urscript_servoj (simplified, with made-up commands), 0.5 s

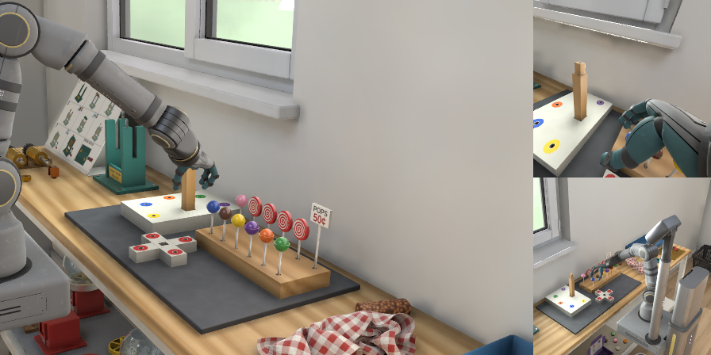R joints -18 7 -33 123 72 40 -58, 481 31 155, 1 53 -85, 100 1 1, 52, tips 13 7 105, 17 72 106, 3 72 106. Torso joints 456. Base. Camera -175 -1154 546, 56 78 -26, 82 -57 5
servoj([-0.3059, 0.1237, -0.5779, 2.1403, 1.2588, 0.7061, -1.0149])
rq_move(91)
set_thumb([0.013, 0.007, 0.105])
set_index([0.017, 0.072, 0.106])
set_middle([0.003, 0.072, 0.106])
set_torso([0.456])
set_base([0.000, 0.000, 0.0000])

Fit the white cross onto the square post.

servoj([-0.1083, 0.2551, -0.6417, 2.3483, 1.4945, 0.8716, -1.5280])
rq_move(90)
set_base([0.000, 0.000, -0.0002])
